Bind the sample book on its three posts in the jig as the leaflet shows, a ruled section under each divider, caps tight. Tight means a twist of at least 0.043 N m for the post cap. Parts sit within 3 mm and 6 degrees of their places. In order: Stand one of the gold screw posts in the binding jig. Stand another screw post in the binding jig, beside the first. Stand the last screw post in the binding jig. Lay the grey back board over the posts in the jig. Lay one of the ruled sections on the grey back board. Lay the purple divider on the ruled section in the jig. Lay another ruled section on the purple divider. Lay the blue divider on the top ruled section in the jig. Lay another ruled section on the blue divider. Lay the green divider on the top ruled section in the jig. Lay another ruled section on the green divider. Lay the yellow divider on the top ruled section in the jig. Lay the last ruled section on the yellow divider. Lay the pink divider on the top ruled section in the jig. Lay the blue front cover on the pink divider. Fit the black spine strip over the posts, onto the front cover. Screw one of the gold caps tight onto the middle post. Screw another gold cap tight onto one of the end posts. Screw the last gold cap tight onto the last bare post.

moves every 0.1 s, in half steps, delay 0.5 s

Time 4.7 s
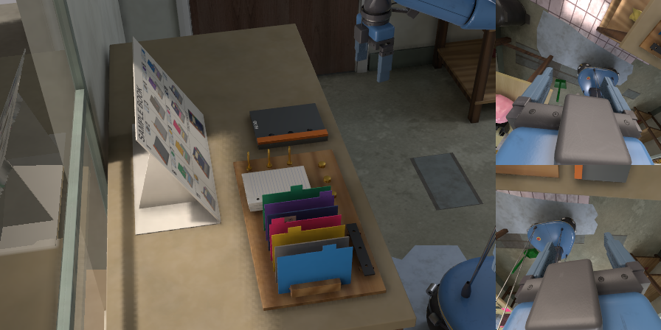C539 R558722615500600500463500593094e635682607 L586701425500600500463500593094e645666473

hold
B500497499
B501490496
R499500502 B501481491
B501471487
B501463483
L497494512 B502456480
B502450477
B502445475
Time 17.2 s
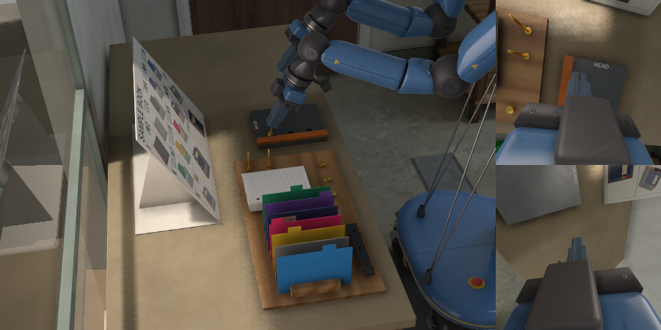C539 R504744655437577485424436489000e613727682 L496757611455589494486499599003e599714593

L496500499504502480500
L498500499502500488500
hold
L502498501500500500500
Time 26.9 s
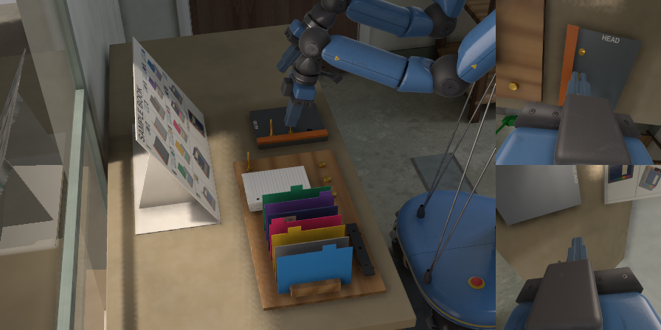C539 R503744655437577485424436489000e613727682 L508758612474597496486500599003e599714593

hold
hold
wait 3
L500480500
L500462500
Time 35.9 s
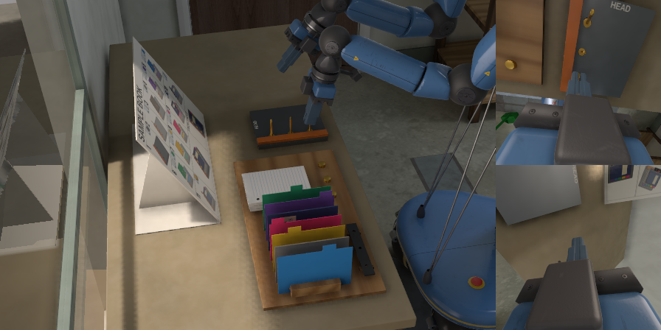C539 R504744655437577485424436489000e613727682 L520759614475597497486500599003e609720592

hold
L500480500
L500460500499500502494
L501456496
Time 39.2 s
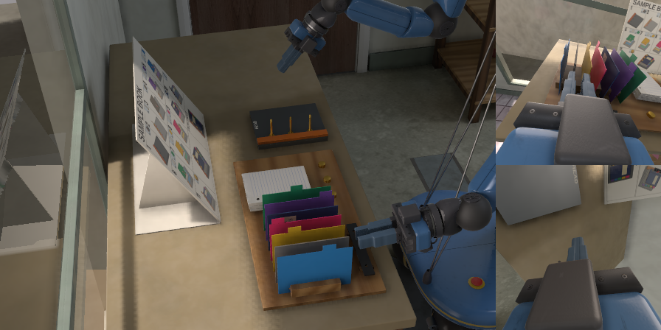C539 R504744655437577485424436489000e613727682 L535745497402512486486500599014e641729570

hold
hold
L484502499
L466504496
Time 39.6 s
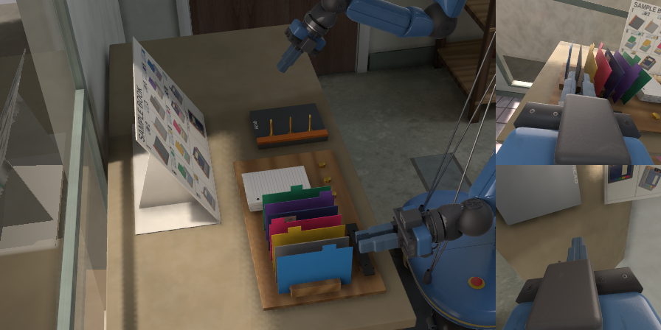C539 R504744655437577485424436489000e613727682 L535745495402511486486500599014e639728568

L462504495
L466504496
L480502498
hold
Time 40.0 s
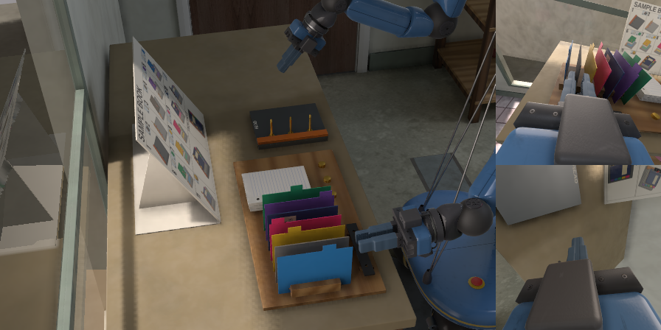C539 R504744655437577485424436489000e613727682 L535745495402511486486500599014e639728568

hold
L502498501500500500486
hold
hold
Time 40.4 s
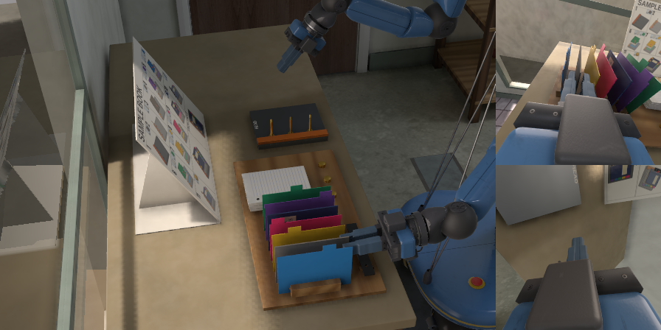C539 R503744655437577485424436489000e613727682 L527746494402511486486500599014e635727564

hold
hold
hold
L502480501
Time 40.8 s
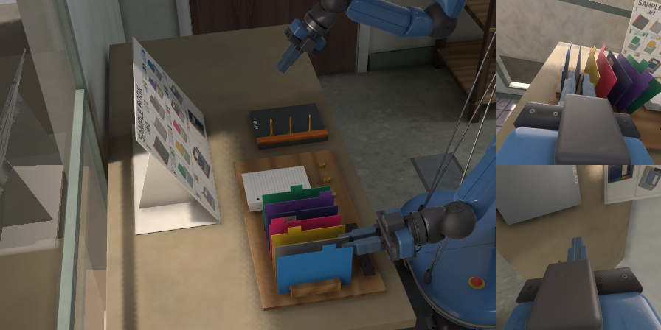C539 R504744655437577485424436489000e613727682 L527746494402511486486500599014e635727564

L502456501
L502430501
L502408501
L504396499
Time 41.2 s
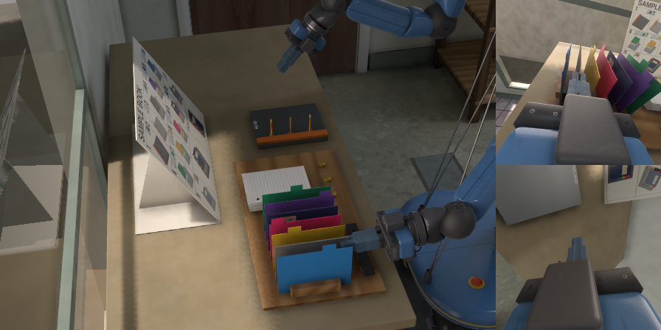C539 R504744655437577485424436489000e613727682 L527746494402511486486500599001e635727564

L504392499
L501392502
L500398508498500501500
L499416525490502499500
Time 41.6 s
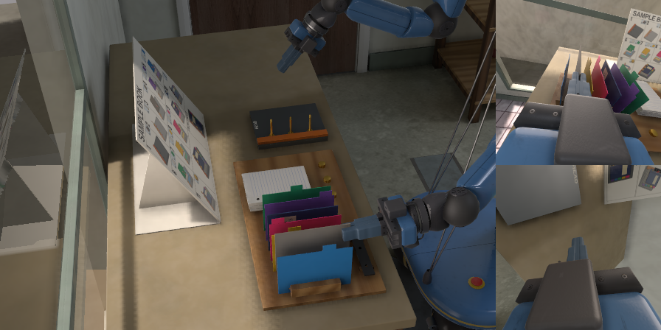C539 R503744655437577485424436489000e613727682 L527734494402511486486500599001e636728565

L495436546483502495500
L488458574473502492500
L485476594464504489500
L483492606460504486500
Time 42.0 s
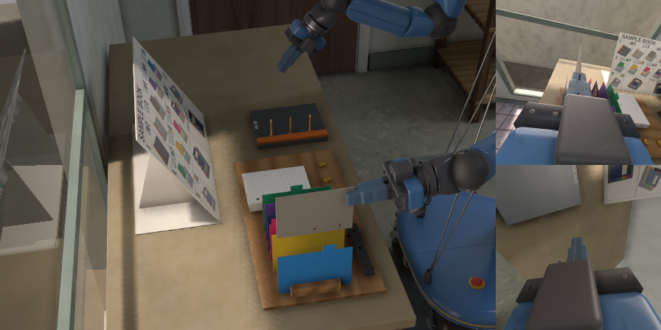C539 R504744655437577485424436489000e613727682 L528711495402511486486501599001e635727563

L483500607460504486500
L484506608460504488500
L485510606458504487500
L485516606460504488500
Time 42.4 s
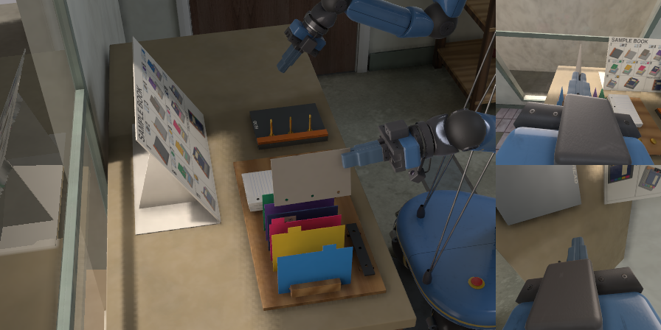C539 R504744655437577485424436489000e613727682 L526699507402514485487518598001e634727565

L488522605462504489500
L492530604462504487500
L495538601464504489500
L500546598467506490500
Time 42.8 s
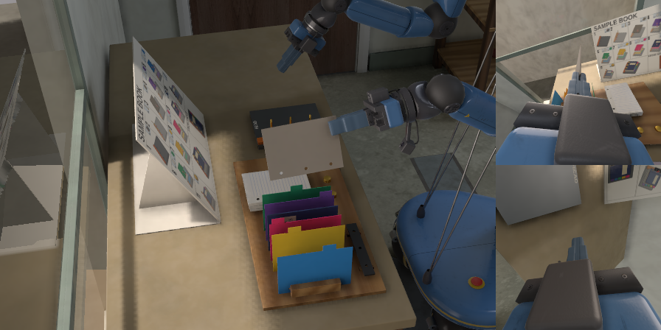C539 R503744655437577485424436489000e613727682 L523699531403518482493548587001e639729574

L503552595469506491500
L504556591469506493500
L504558593470506495500
L504556593471504498500
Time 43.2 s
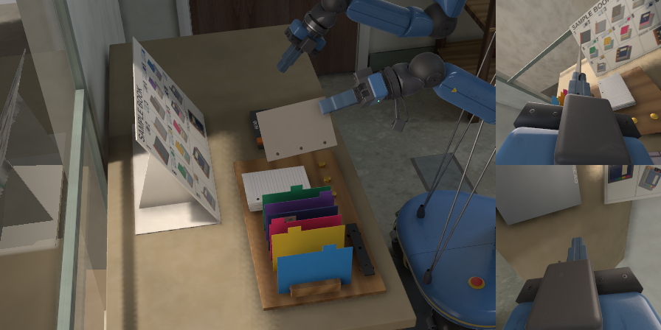C539 R504744655437577485424436489000e613727682 L521705555405522478501572569001e646730579

L502556592473504498500
L500556590473504500500
L498556589472504504500
L496558591473502507500
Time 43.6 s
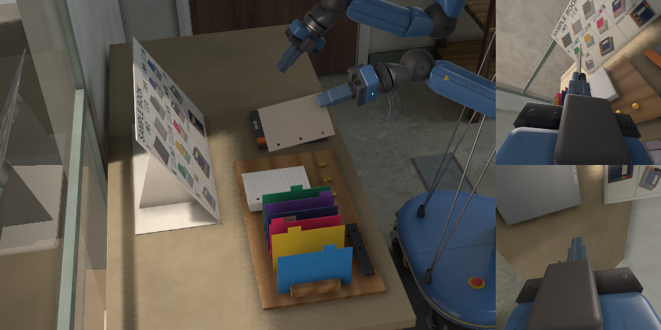C539 R504744655437577485424436489000e613727682 L522717576405522477508587549001e652730580

L494556590473502507500
L495554588472504508500
L496552584475504507500
L495546572482502505500
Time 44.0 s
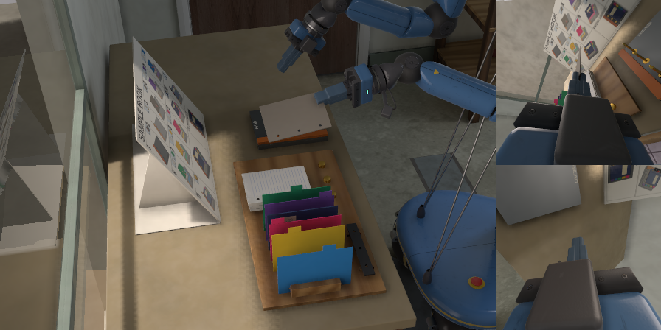C539 R504744655437577485424436489000e613727682 L522730597405516475509595529001e651730579

L495534559488502505500
L495524546493502502500
L495518536
L496512526
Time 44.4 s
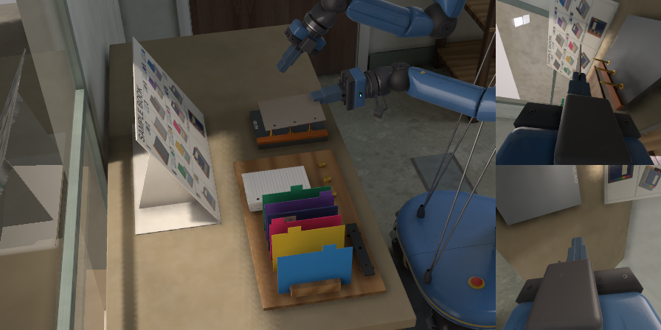C539 R503744655437577485424436489000e613727682 L522742617403505475503600509001e643729583

L497508518
hold
hold
hold
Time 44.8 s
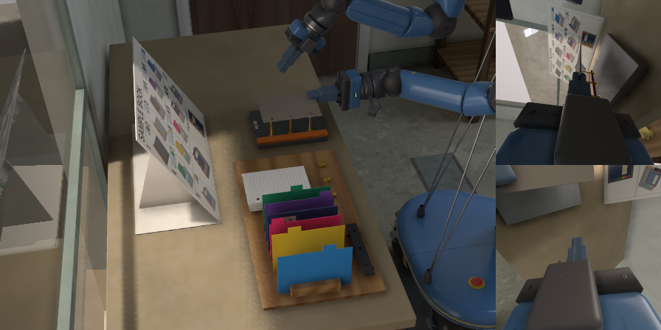C539 R503744655437577485424436489000e613727682 L521750629403500475500600500001e635728591

L500506500498500499500
L499510502
L499510502498500501500
L500508500
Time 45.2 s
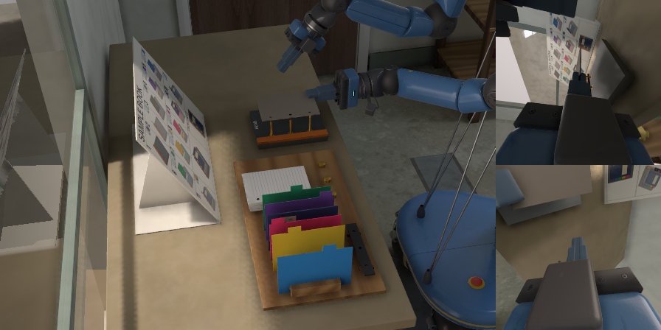C539 R503744655437577485424436489000e613727682 L520751632403500475500600501001e633727595

L502508501
L500508500
L500508500
L501510498
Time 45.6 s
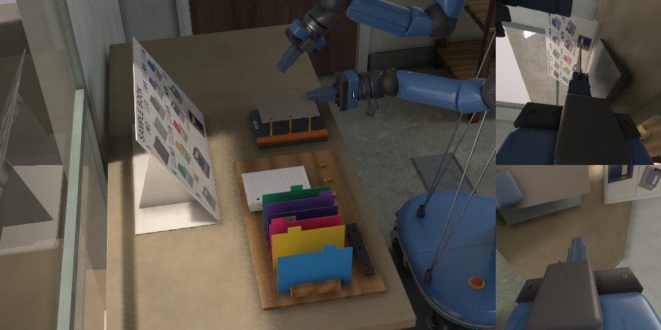C539 R504744655437577485424436489000e613727682 L520753632403500475500600499001e632727595

L500510500
L500510500
hold
hold
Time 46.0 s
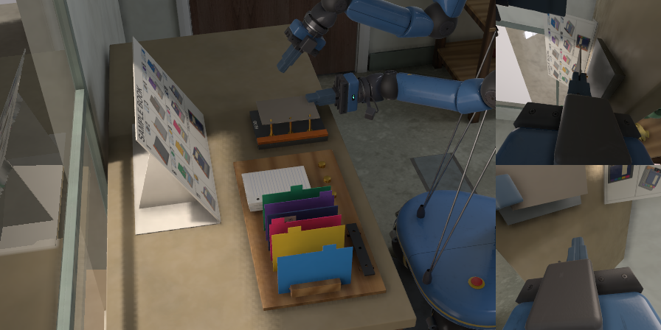C539 R504744655437577485424436489000e613727682 L520755632403499475500600499001e631727596

hold
L500508500502500492500
L500516500502500486500
L501518498503500484500
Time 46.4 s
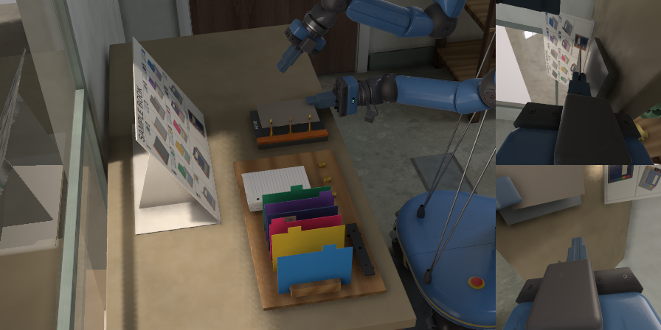C539 R503744655437577485424436489000e613727682 L520757632403499475500600499001e631726596

L500518500503500484511
hold
hold
hold
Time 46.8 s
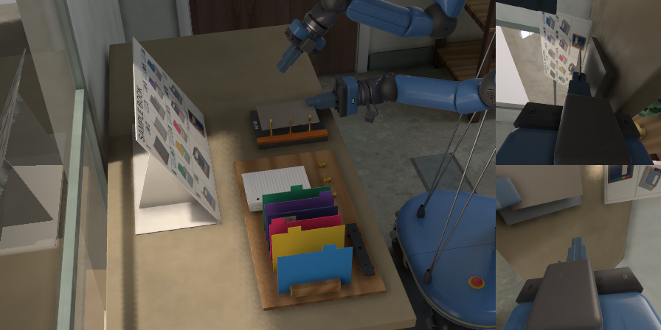C539 R504744655437577485424436489000e613727682 L520758632403503475504600500001e631727596

hold
hold
hold
hold
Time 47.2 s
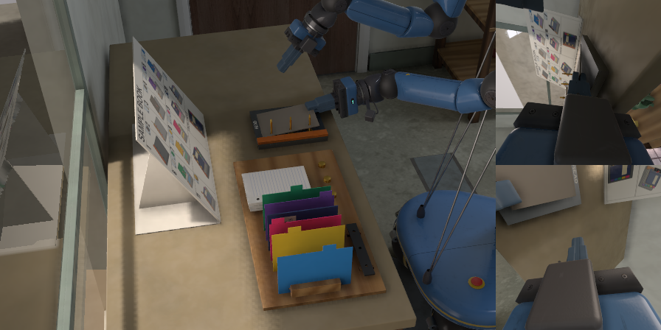C539 R504744655437577485424436489000e613727682 L520761632404512475512599501001e631727596

L509500511500506500500
L518500524500512500500
L520500531500514500500
L519496529501514498500
L517492511499510496500
R501498496 L512486493500506492500
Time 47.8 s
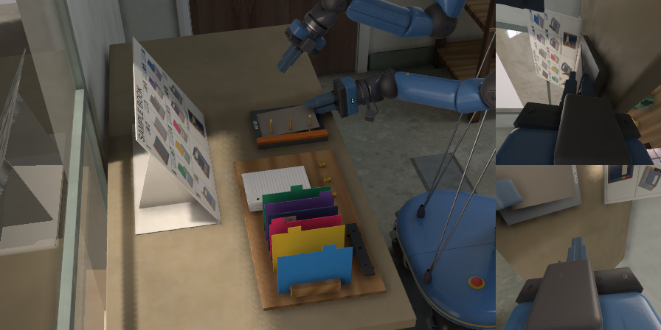C539 R504744655437577485424436489000e613727682 L520761633404512476512599501012e631727596

R499500483 L511478470503502484500
R497500468 L511468449506500475540
R498500449 L508462429508500467540
R497502434 L502460415507500462540
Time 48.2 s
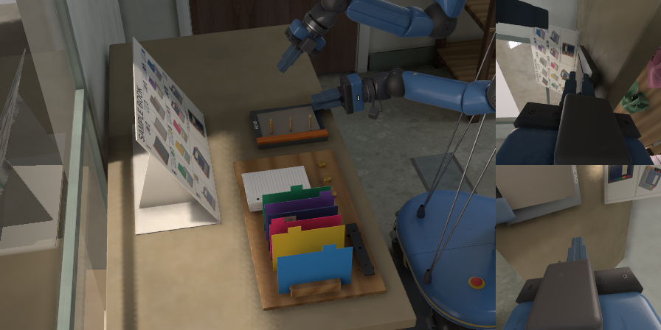C539 R504744655437577485424436489000e613727682 L524760638402513486513599500012e635728593

R496502424 L493472406506500458540
R495502419 L482484405507500456540
R495504419 L474494407506500458531
R493504419 L467498407508500461500
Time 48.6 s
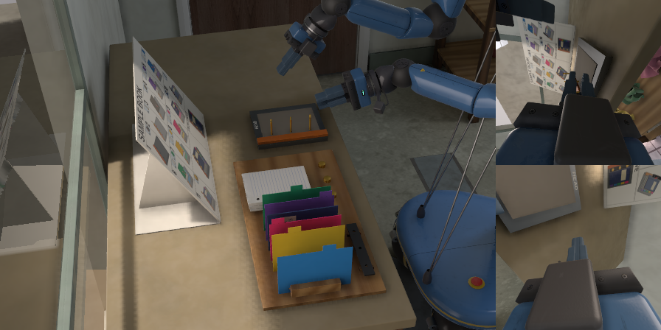C539 R503744650437577485424436489000e612727681 L527755630405529488528596502012e641729586

R493502419 L468500405508500459500
R493502419 L468500405506500458500
R493504419 L468500405506500458500
R490506420 L468500405506500458500
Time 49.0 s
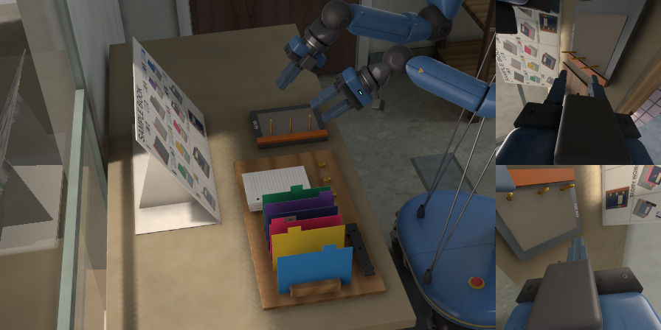C539 R502745633437577486424436489000e608725675 L524749609419557490557582507051e644730582

R488506421 L468500405506500460500
R489506419 L468498405508498461500
R489506419 L470498405508498461500
R486506421 L470498405506500460500
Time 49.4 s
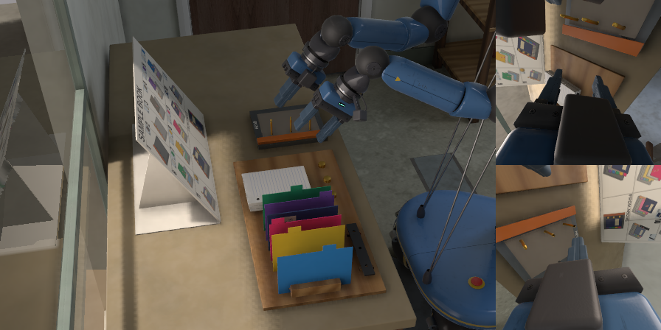C539 R500746615437577486424436489000e602722667 L516749588441580494580560511060e629728583

R487508425 L471500410505500462500
R489510432 L472504419505498468500
R494514444 L481512432503498476500
R496518457 L487520444502500486500
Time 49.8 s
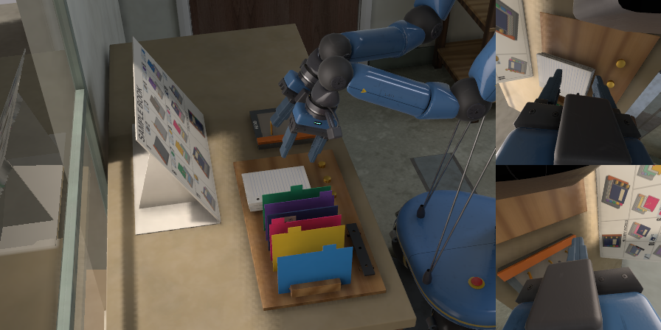C539 R497747597437577486424436489000e596716657 L509750567468595499594532513060e606719577

R499520468 L493524460500500494500
R500516479 L496524470
R500514485 L497518480
R501508490 L498512487
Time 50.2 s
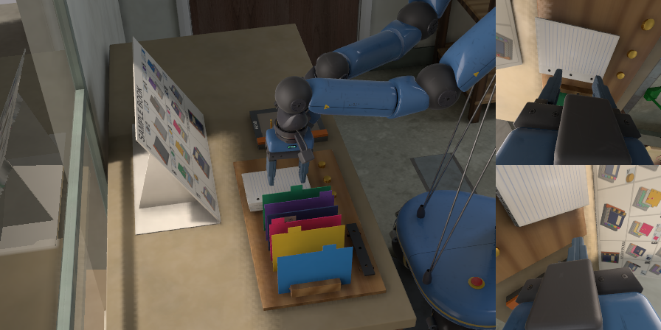C539 R494750581437577486424436489000e589707645 L502750547495600503599505514060e585702565

R502504494 L498508493
hold
L500498500
hold
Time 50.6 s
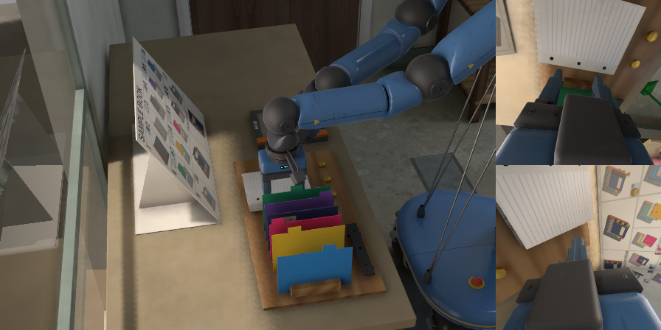C539 R493754574437577486424436489000e586701640 L501756539500600503599499514060e577692559

hold
R498506499 L499504502
R498514499 L499510502
R498514499 L499512504
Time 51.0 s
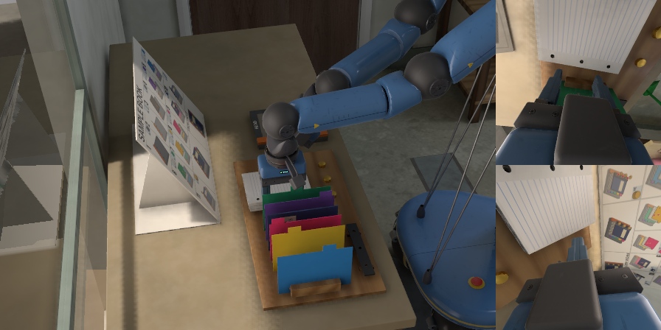C539 R493755573437577485424436489000e586699638 L500757538500600503599500514060e577691558

R501510498 L501508504
R502504494 L500502506
R504500493 L500500508
R503498490 L499500510
R501498490 L499500510
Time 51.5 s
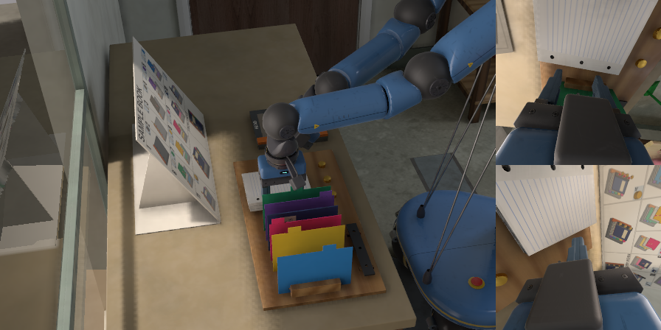C539 R493757573437577485424436489000e585699638 L500758538500600503599500514060e576691559

hold
R502498492
hold
hold
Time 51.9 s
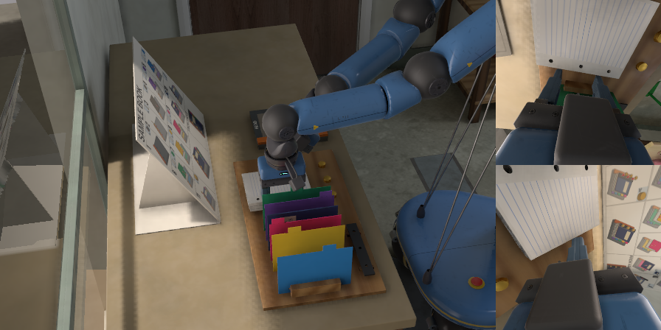C539 R493758572437577485424436489000e585697637 L500759539500600503599500514060e576691559

R502488499 L500490515
R503476505 L500478521
R505470518 L500472534
R507470531 L505472545
R512478545 L507478561
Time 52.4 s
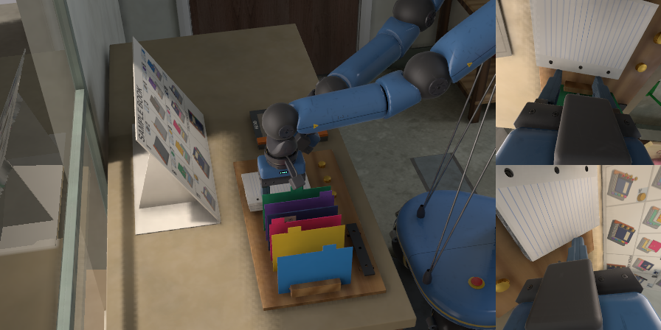C539 R493758572437577486424436489000e584696636 L500759539500600502599500515060e576691560

R511484560 L509486576
R514488573 L511488589
R517486582 L513488598
R518486587 L515488603
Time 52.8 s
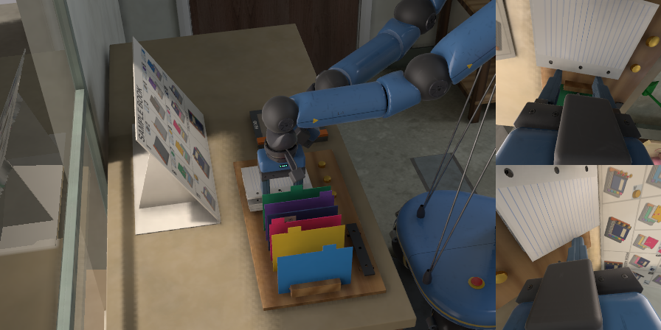C539 R493754574437577487424436489000e586700639 L500756542500600502599500515060e578693561

R517488589 L515488605
R515492588 L515490603504502499500
R515494588 L513494602
R514498586 L513498602
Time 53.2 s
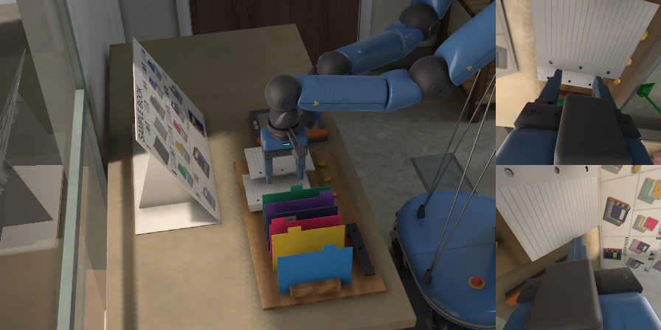C539 R496751588437577486424436489000e592711650 L502752556499600502599500515060e581699569

R513502583 L513500598
R512502572 L510502586
R509502559 L507504573
R506504543498500499500 L503504559
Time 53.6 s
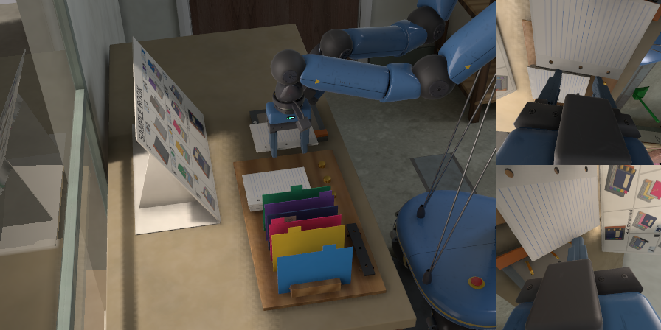C539 R499748609437577486424436489000e600720663 L506750577499600502599500515060e585704578

R503506532 L501504546
R500504521 L500502535
R500502513 L498502527
L499500518
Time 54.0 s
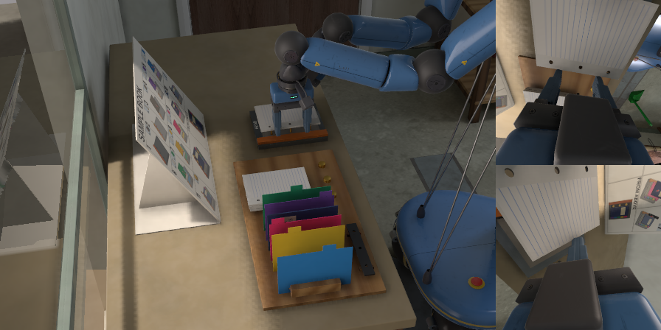C539 R502749628437577486424436489000e607725673 L509750596500600502599500515060e587706586

R501500496
hold
hold
hold
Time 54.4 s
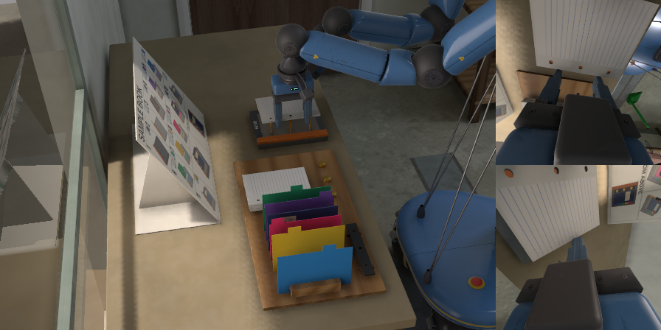C539 R503750637437577486424436489000e610726676 L509751605500600502599500515060e587705590

R504500493 L502500509
R504502493 L502502509
R504504493 L502504509
R502506492 L500506508
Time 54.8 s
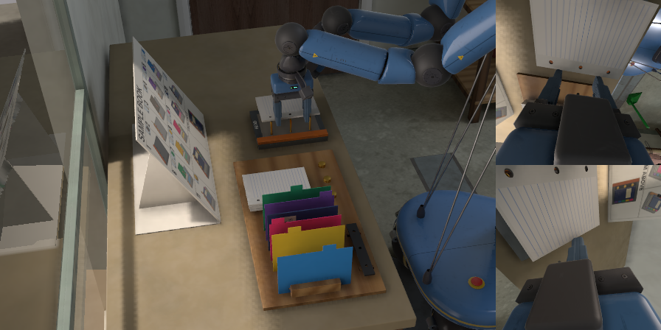C539 R503750639437577487424436489000e610726677 L509751606500600502599500515060e587705591

R502508492 L500508508
R502508492 L500508508
R502510492 L500510508
R502514492 L500514508
R502518492 L500518508
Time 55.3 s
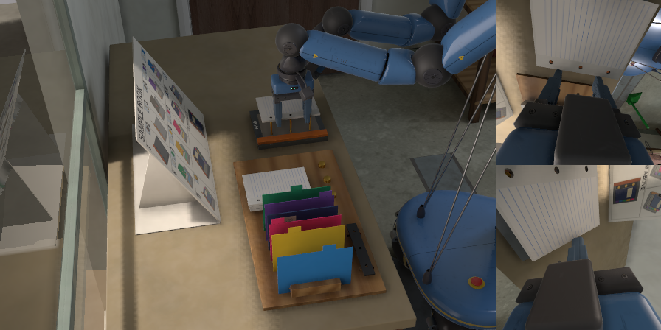C539 R503751639437577487424436489000e611726677 L509752607500600502599500514060e587705591

R500520492 L500520508
R502522492 L500522508
R502522492 L500522508
R502520492 L500518508
